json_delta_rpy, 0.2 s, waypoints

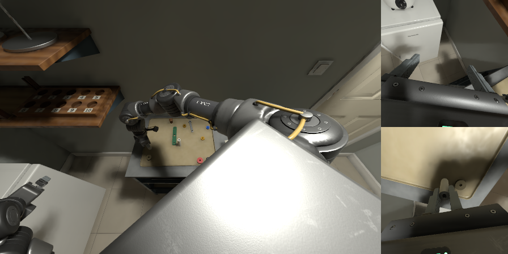R 581 -92 95, 1 0 -100, -99 17 -1, 21. L 512 325 337, 69 21 -69, 29 -96 0, 110. Base. Head -41 54. Camera 106 -46 812, 45 -39 -81, -65 -76 0

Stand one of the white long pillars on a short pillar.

{"right": {"position": {"x": -5.7, "y": -51.5, "z": 17.8}, "rotation": {"roll": 0.3, "pitch": 0.4, "yaw": -2.5}, "grip": 0.09}, "left": {"position": {"x": -0.2, "y": -1.0, "z": 0.5}, "rotation": {"roll": 0.1, "pitch": 0.0, "yaw": 0.0}}}
